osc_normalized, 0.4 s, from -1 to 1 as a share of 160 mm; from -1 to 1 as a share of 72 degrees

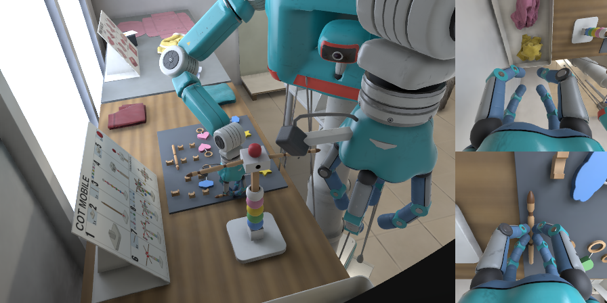R 293 -207 21, 0 0 -100, -99 -12 0, 8, tips 0 -11 122, 11 0 122, 0 11 122, -11 0 122. L 603 220 495, 0 0 -100, 0 -100 0, 30, tips 0 22 123, 22 0 123, 0 -22 123, -22 0 123. Base. Camera 873 258 771, -61 -50 -62, -60 80 -6

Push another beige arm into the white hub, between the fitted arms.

[0.012, 0.016, 0.192, 0.000, 0.001, 0.017, 1.00, 0.000, 0.000, 0.000, 0.000, 0.000, 0.000, 0.000, 0.000, 0.000, 0.000, 0.000, 0.000, 0.000, 0.000, 0.000, 0.000, 0.000, 0.000, 0.52, 0.000, 0.000, 0.000, 0.000, 0.000, 0.000, 0.000, 0.000, 0.000, 0.000, 0.000, 0.000, 0.000, 0.000, 0.000]
